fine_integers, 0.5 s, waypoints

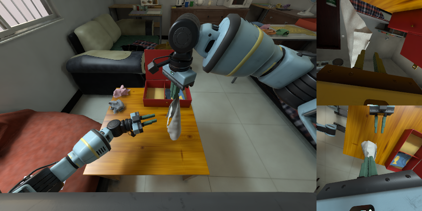R 516 -63 933, 0 1 -100, 85 53 0, 2. L 544 25 724, 30 -95 0, 95 30 0, 25. Base. Head 0 50. Camera 216 0 1226, 64 0 -77, 0 -100 0
51627,-6305,93303,-15173,-27431,-127,169,54409,2483,72394,9813,13363,-9810,2493,0,0,0,-15,8720

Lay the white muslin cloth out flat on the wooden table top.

51634,-6311,93304,-15189,-27421,-129,12,55052,-1297,72261,9814,13365,-9810,2197,1,3,-3,-12,8720
